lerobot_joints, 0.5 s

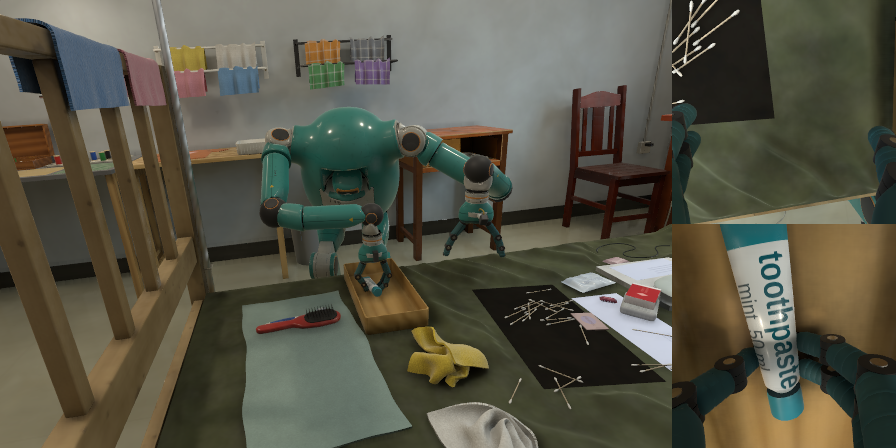R joints 98 18 -73 91 57 -91 -13, 416 102 21, 1 0 -100, -26 97 0, 25, tips 0 -26 145, 12 16 146, -12 17 146. L joints 45 64 11 117 67 -115 122, 457 388 155, 0 0 -100, 0 -100 0, 126, tips 0 75 145, 12 -74 147, -12 -74 147. Torso joints 176. Base. Camera 1486 151 597, -94 -14 -32, -12 99 -6
{"right_j1.pos": 97.8, "right_j2.pos": 18.0, "right_j3.pos": -73.4, "right_j4.pos": 90.8, "right_j5.pos": 57.1, "right_j6.pos": -90.7, "right_j7.pos": -13.0, "right_grip.pos": 20, "right_thumb_x.pos": 0.0, "right_thumb_y.pos": -26.2, "right_thumb_z.pos": 145.1, "right_index_x.pos": 11.5, "right_index_y.pos": 15.7, "right_index_z.pos": 146.5, "right_middle_x.pos": -11.5, "right_middle_y.pos": 17.0, "right_middle_z.pos": 146.2, "left_j1.pos": 44.7, "left_j2.pos": 63.8, "left_j3.pos": 11.1, "left_j4.pos": 116.7, "left_j5.pos": 67.3, "left_j6.pos": -115.1, "left_j7.pos": 121.5, "left_grip.pos": 100, "left_thumb_x.pos": 0.0, "left_thumb_y.pos": 75.1, "left_thumb_z.pos": 145.5, "left_index_x.pos": 11.5, "left_index_y.pos": -74.0, "left_index_z.pos": 146.6, "left_middle_x.pos": -11.5, "left_middle_y.pos": -74.0, "left_middle_z.pos": 146.6, "t1.pos": 176.0, "forward.pos": 0.0, "left.pos": 0.0, "turn_left.pos": 0.0}

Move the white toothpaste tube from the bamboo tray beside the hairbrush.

{"right_j1.pos": 97.6, "right_j2.pos": 18.7, "right_j3.pos": -73.3, "right_j4.pos": 91.6, "right_j5.pos": 57.1, "right_j6.pos": -90.7, "right_j7.pos": -12.9, "right_grip.pos": 9, "right_thumb_x.pos": 0.0, "right_thumb_y.pos": -13.4, "right_thumb_z.pos": 141.2, "right_index_x.pos": 11.5, "right_index_y.pos": 4.8, "right_index_z.pos": 142.5, "right_middle_x.pos": -11.5, "right_middle_y.pos": 8.9, "right_middle_z.pos": 143.8, "left_j1.pos": 44.7, "left_j2.pos": 63.8, "left_j3.pos": 11.1, "left_j4.pos": 116.7, "left_j5.pos": 67.3, "left_j6.pos": -115.1, "left_j7.pos": 121.5, "left_grip.pos": 100, "left_thumb_x.pos": 0.0, "left_thumb_y.pos": 75.1, "left_thumb_z.pos": 145.5, "left_index_x.pos": 11.5, "left_index_y.pos": -74.0, "left_index_z.pos": 146.6, "left_middle_x.pos": -11.5, "left_middle_y.pos": -74.0, "left_middle_z.pos": 146.6, "t1.pos": 176.0, "forward.pos": 0.0, "left.pos": 0.0, "turn_left.pos": 0.0}
